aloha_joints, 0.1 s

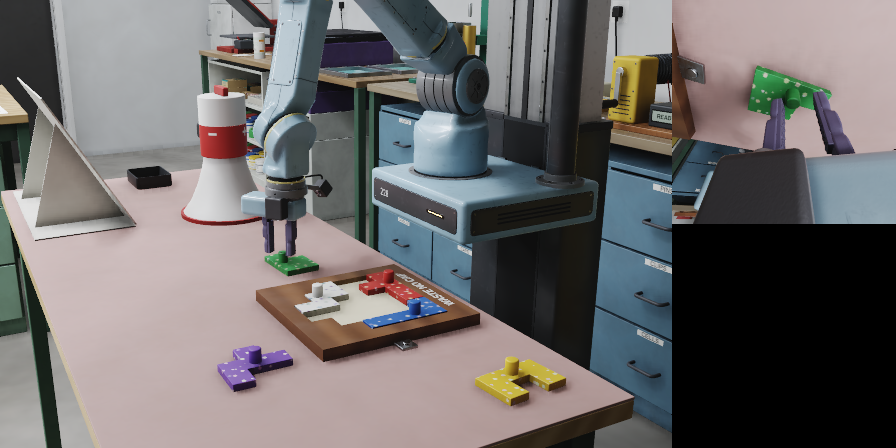R joints -16 44 1 120 -7 17 -20, 476 128 36, 1 1 -100, 59 -81 0, 30. Torso joints 496. Base. Camera 963 1261 446, -43 -85 -29, -89 46 -1
[-0.281, 0.775, 0.022, 2.101, -0.127, 0.296, -0.357, 0.41, 0.496, 0.000, 0.000, 0.000]

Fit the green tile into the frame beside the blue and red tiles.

[-0.283, 0.797, 0.020, 2.099, -0.121, 0.271, -0.349, 0.41, 0.496, 0.000, 0.000, 0.000]
